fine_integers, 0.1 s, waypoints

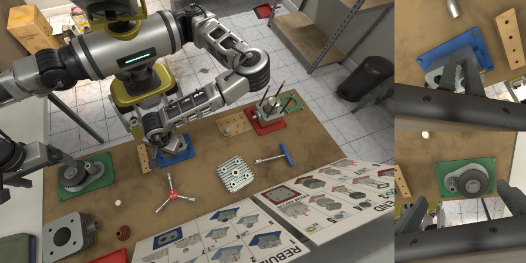R 283 -349 225, 0 0 -100, 0 -100 0, 110. L 320 -38 85, 0 1 -100, -75 -66 -1, 14. Base. Camera 590 -49 736, -40 21 -89, 47 88 -1
28289,-34912,22495,-31415,-16,-1,11000,31990,-3834,8459,-28577,12858,24,1407,0,0,0

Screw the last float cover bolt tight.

28318,-34929,22493,-31414,-16,2,11000,32210,-3374,8450,-31272,2327,78,1407,-24,10,-2
